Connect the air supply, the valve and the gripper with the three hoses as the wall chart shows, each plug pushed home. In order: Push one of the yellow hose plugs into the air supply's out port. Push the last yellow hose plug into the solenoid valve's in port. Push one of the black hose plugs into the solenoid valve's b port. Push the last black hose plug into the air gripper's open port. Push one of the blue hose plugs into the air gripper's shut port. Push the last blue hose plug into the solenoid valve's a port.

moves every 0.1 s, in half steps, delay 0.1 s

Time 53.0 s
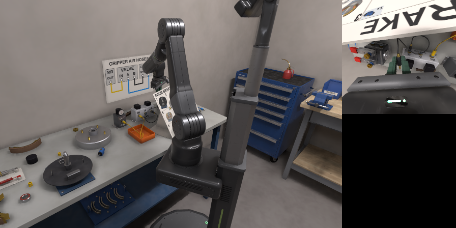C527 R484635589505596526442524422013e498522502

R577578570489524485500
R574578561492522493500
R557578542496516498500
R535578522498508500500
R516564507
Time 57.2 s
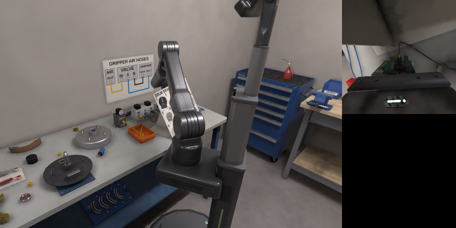C527 R502667611520597514428524435028e496548535

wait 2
R496474494
R493446491500496500500
R492418497504484498500
R497402508506468498500
R508394527506446496500
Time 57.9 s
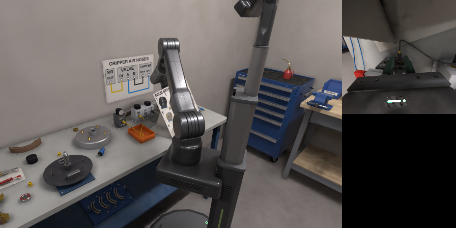C527 R500657611520597516432525431028e496543530

R519396545507428492500
R524406560503424490500
R525418566499428488500
R529434566497430488500
R538446559495430488500
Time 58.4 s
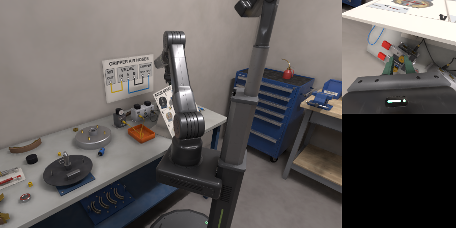C527 R505631624512595529485530406028e503535524

R551460550495430486500
R559470540497428486500
R568488531499428488500
R577502521499430488500
R581518514499430486500
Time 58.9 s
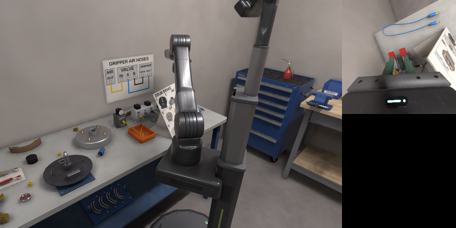C527 R519622638503595530550525417028e512540531

R582532504501430486500
R579546495501430488500
R577554485501428488500
R572566477497428488500
R568572467495426488500
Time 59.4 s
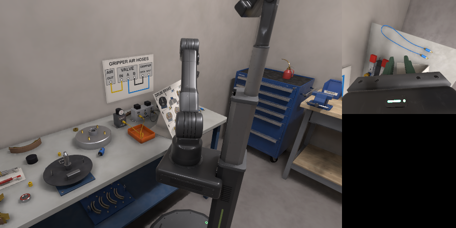C527 R540632639494595529593516466028e524545535

R561578458489422489500
R555578452485420489500
R548574451483426491500
R539564455480434493500
R529548464482448495500
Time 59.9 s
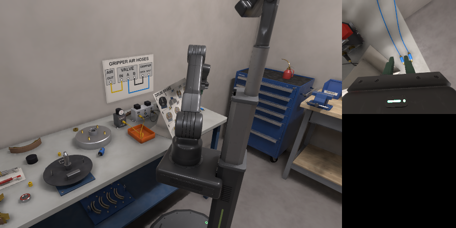C527 R557653628488599512594508535028e535554542

R518534473486464497500
R509518485492482497500
hold
hold
R498498498500500500500
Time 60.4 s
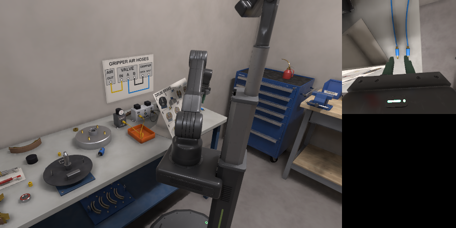C527 R561661622489599498580510559028e538561545

hold
R500498498
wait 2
R496514498
R492530499502502500500
R490542499500504500500
R492544499500506500500
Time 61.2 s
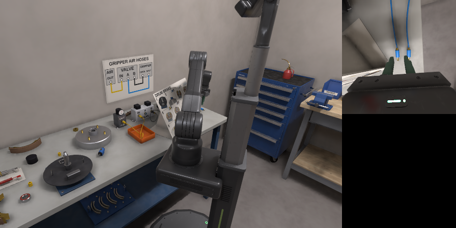C527 R561665622489599499581510558028e538562546

R492542497
R494534498
R494526498
R496518500
R498508500
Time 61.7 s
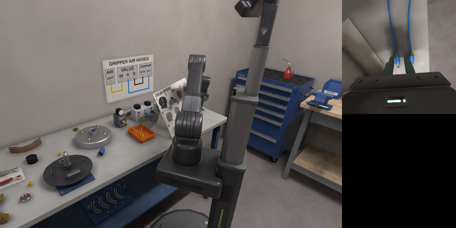C527 R559675622489599498582510556028e537567549

hold
hold
R498498498500500500472
hold
hold
R500498498
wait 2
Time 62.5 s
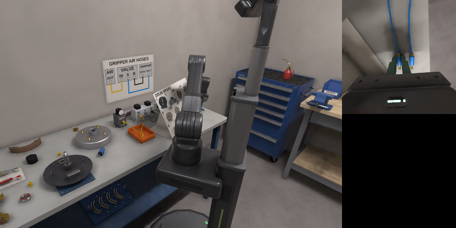C527 R559676622489599498582510556013e537568549

hold
hold
R500474498
R502450500504502500500
R501434514516514497500
R500432528526528494500
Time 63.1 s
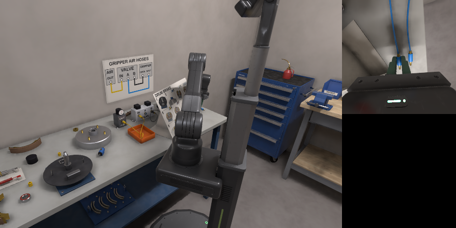C527 R559669623489599501583509555013e537564548

R495428538534540494500
R491428543540550497500
R483420545540560503500
R473412544533566510500
R463412540521568517500
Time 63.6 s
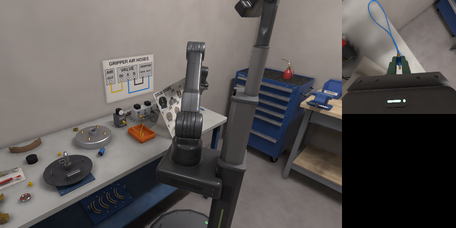C527 R557649634500593536599496512013e532548538

R454418533510568525500
R442420524506570532500
R433420515505572538500
R423426507503572542500
R420436500501572544500
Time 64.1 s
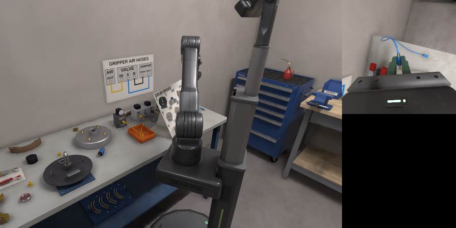C527 R542627642501590543583523450013e524541532

R418454496499570542500
R418468494499568538500
R422484493500566530500
R429496489500564524500
R441516480495562514500
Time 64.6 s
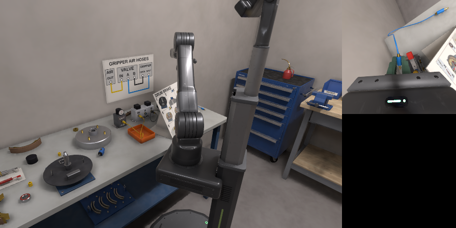C527 R520618641499590544525543413013e515536527

R456534469490562503500
R475552456484564493500
R492564443483564487500
R503580434487566491500
R505594430492568497500
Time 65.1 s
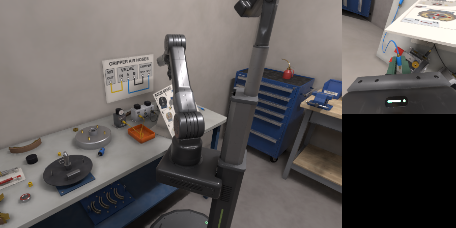C527 R512631630523593527472533410013e504539529

R505604434499564508500
R502606442505556516500
R503596460505538516500
R505582480503520510500
R506562494
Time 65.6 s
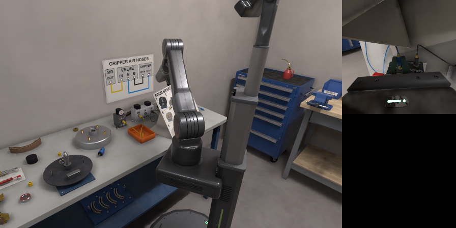C527 R513658616525596515431528434013e501545533

R506544498
R504520498
hold
R500496498
hold
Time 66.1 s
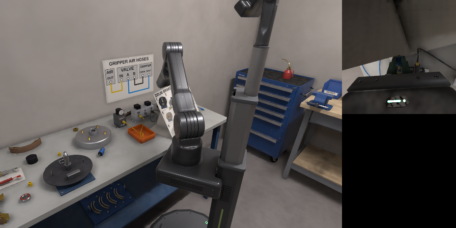C527 R514667616524596515429528435013e501550537

hold
R496498506
R491498511500502502500
R489498513
R489498511
R487498515500500500500
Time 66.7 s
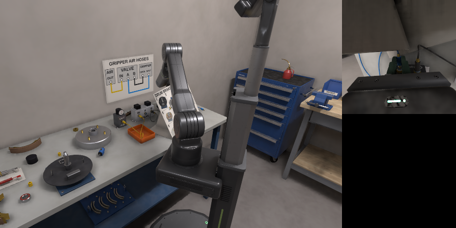C527 R512667618523596514429527435013e500551538

R485498515
R485498517
R483498519
hold
hold
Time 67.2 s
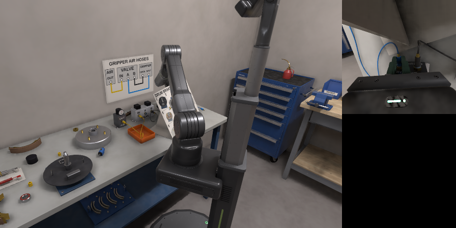C527 R511667620524596512429526435013e499554540

hold
R498498506
R504498498
R504498496
hold
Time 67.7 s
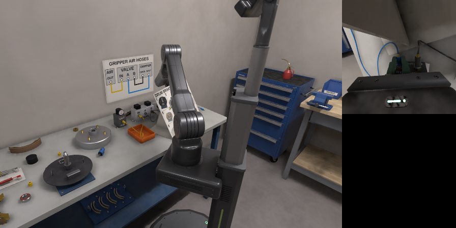C527 R511667620524596514429527435013e499553540

R502498496
hold
hold
R502498496500500500517
hold
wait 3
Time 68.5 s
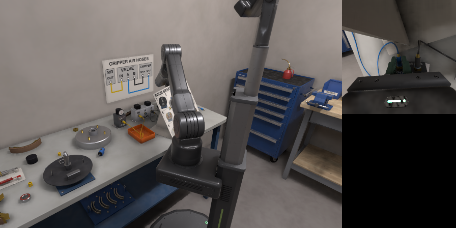C527 R511667620523596514429527435027e500553539

hold
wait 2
R496474494
R490448493502498498500
R490422499504484498500
R495410514504466496500
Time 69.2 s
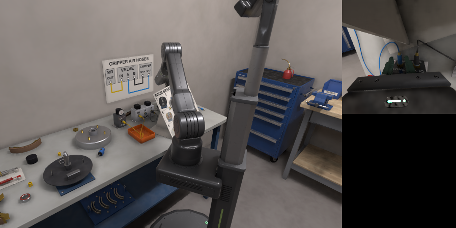C527 R510661619524596515429528435030e500549537

R505410538504446494500
R510422559503430490500
R511438571501426490500
R509452575497428490500
R511464573495430492500
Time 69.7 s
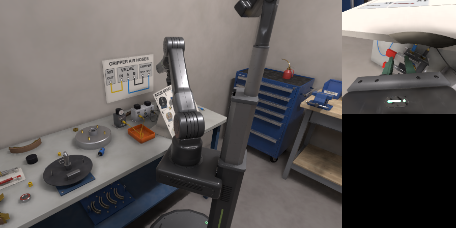C527 R511640631518594528472533410030e503543532

R516468565495430492500
R524470552493430491500
R531474540491430491500
R544478525491428491500
R553484510491426489500
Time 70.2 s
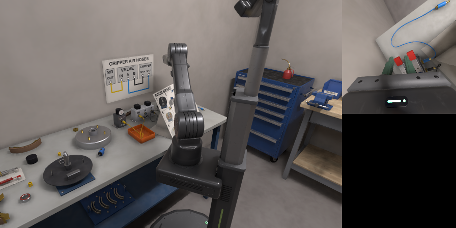C527 R516632648506595529536525410030e509553541

R563490494493426489500
R567502483493426489500
R574516471495426488500
R577530461497426488500
R578546451495424486500
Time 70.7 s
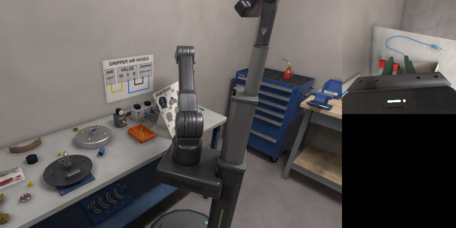C527 R533632647497597523588514454030e520554543

R580560447491422483500
R582572448485422483500
R582580452479426483500
R573578457475434482500
R561566464473442486500
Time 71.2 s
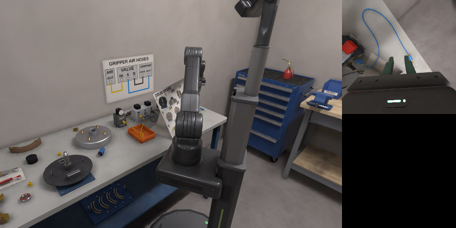C527 R555649634498599510597500523030e531557544

R546548471477456488500
R531532480482470493500
R517514489490484495500
hold
hold
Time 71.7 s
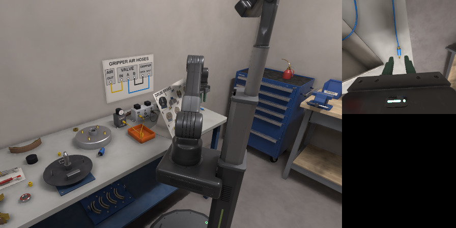C527 R566661628506600492582500557030e535568550

hold
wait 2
R498514496500502500500
R498532496
R498544498498504500500
R498544498
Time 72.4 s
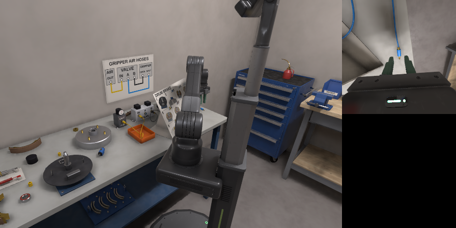C527 R566665627506599492583499556030e535570551

R498542496500502500500
R500534494
R500526496
R500520496
hold
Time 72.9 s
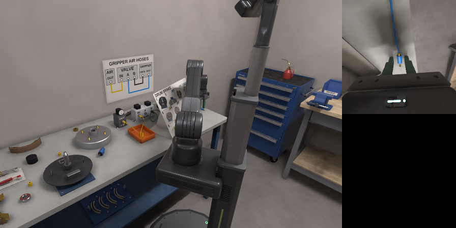C527 R566675627506599491584500554030e535576553

hold
R500498498
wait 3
R500498498500500500470
hold
hold
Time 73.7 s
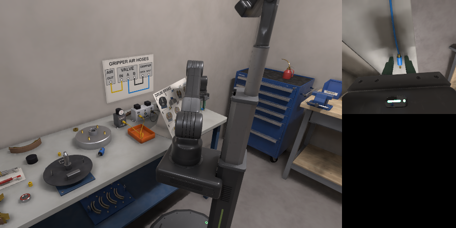C527 R567677627506599491584500554030e535576554

R498498498
hold
hold
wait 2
R498472500502502500500
R496446504504504500500
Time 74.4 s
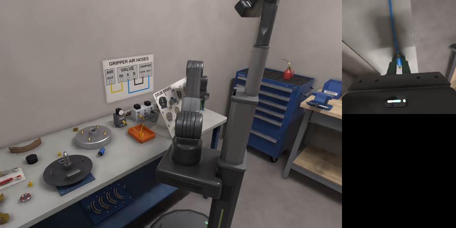C527 R566677627506599491584500554013e535576554

R489434513518512501500
R482436525534522504500
R476432528546532507500
R472430528551540510500
R464416528549554517500
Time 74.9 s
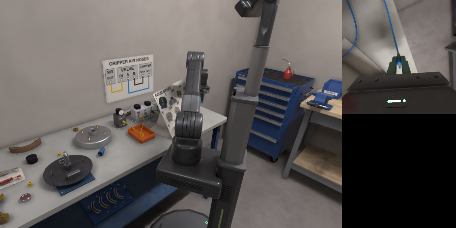C527 R563661632504599513592492539013e534560546

R454404529544566525500
R444402528528570530500
R432406527514572533500
R422414523505572536500
R411422514501572538500
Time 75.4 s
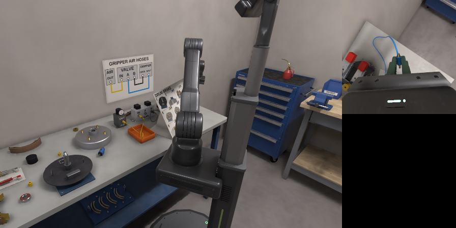C527 R550637640501590543597509478013e527543534

R404430499499570540500
R397440485501570540500
R396454463499568538500
R398470443496568536500
R401486427494566536500
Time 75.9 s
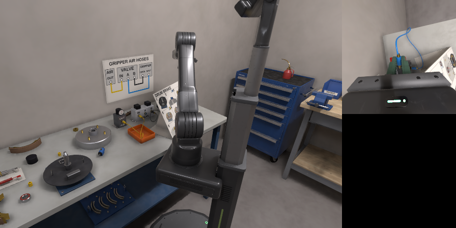C527 R523619638497590543555537425013e516535526

R402498415494562536500
R406512409492556535500
R408526407492552534500
R412540408492550532500
R416548406490546527500
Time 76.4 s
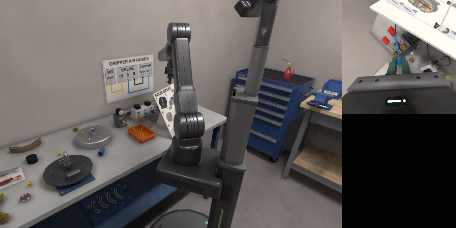C527 R497621616492591540494540408013e507524510

R424556407488544523500
R430564407487544521500
R438574406479544519500
R447582404469544516500
R452586406459540511500
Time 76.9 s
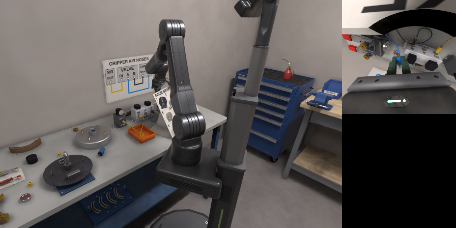C527 R477637591488594533449523417013e498522503

R458588413453536507500
R468584436464526505500
R481578463478514504500
R491562483
R496544494
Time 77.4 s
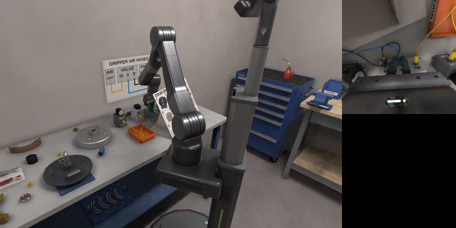C527 R467661572488599505426494433013e488531512

R500522498500500500500
R500506498
hold
hold
R502498498
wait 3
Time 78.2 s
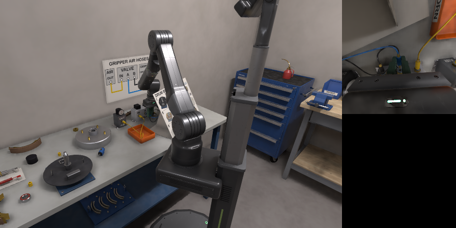C527 R466667572488599503426493433013e486534516

R498498502
R494498506500498500500
R491498507
R491498509
R489498509
R487498511
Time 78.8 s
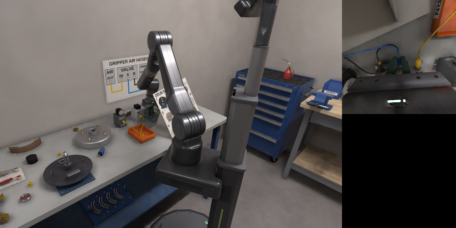C527 R465667574488599503427493432013e485535517

R487498513500500500500
R485498515
R485498515
R483500517
hold
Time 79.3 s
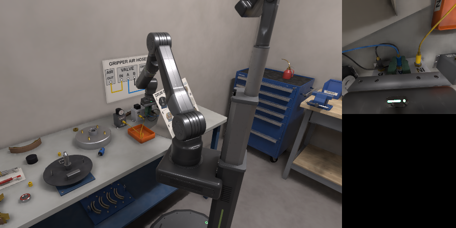C527 R462667576488599502427493433013e484537518

R487500513
hold
hold
R496500504
R502500494
R505500492
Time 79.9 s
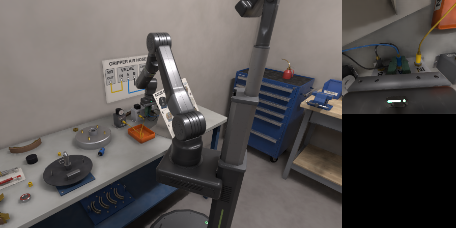C527 R462667576488599502427493432013e484537518

hold
hold
R504498494500500500517
hold
hold
hold
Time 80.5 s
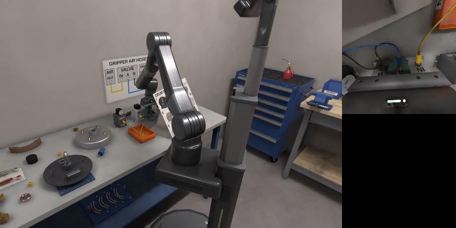C527 R462667576487599503427493433021e484536517

R502498496
hold
hold
hold
R502478496
R504454496
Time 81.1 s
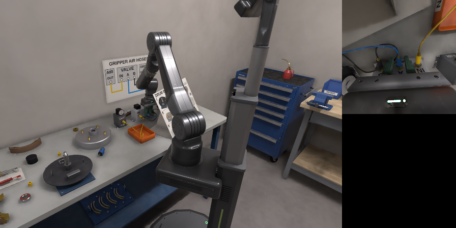C527 R463667576488599503426493433030e484536517

R505432492506498500500
R501422486512494503500
R488418471524484504500
R477418456534476504500
R470414446534470504500
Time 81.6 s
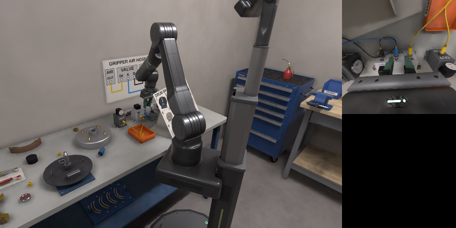C527 R461648572485598515433501426030e490525504

R468412444528466504500
R470420448522468502500
R475434456516474499500
R480450467510480499500
R488464475506486500500
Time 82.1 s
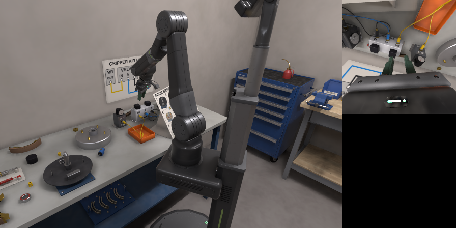C527 R454627558477592531455518413030e499513480

R493482485504492500500
R498494494
hold
hold
hold
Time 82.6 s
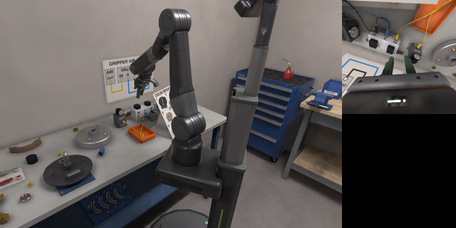C527 R452624556475591532459520411030e502511475

hold
hold
hold
hold
hold
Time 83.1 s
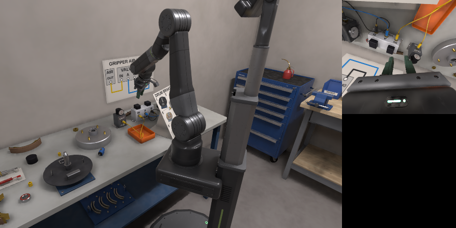C527 R452624556475592532459520411030e502511475

done
